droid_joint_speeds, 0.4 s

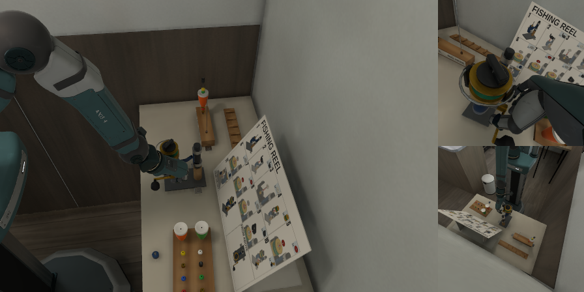R joints -15 42 122 -14 27, 516 156 102, -15 24 -96, 98 -10 -17, 32, tips 32 14 123, 20 71 125, 4 50 122. Torso joints 737. Base. Camera 556 -441 973, 10 63 -77, 99 -12 4

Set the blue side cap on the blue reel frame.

[0.00, 0.00, 0.00, 0.00, 0.00, 0.76, -0.030, 0.030, 0.008, 0.003, -0.010, 0.003, 0.000, 0.000, 0.000, 0.000, 0.000, 0.000, -0.002]
